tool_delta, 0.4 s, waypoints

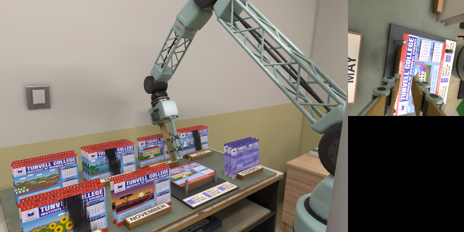R 15 389 1061, 29 89 -36, 56 -47 -69, 26. Camera 498, 0 20 98, 100 -2 0

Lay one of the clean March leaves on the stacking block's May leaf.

R449495443500500500481
